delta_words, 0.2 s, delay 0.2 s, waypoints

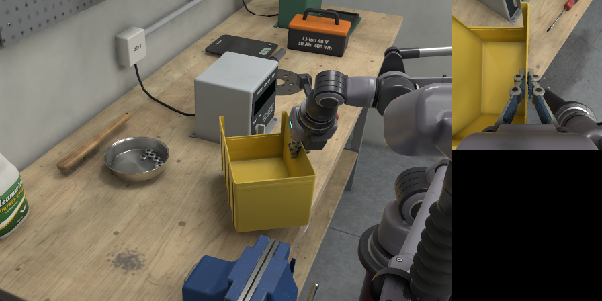R 156 568 835, -7 86 51, 99 0 14, 2. Camera 1599, 1 56 83, 100 -2 0

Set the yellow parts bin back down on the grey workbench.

R right 2 down 36 tipaway 0 close 2
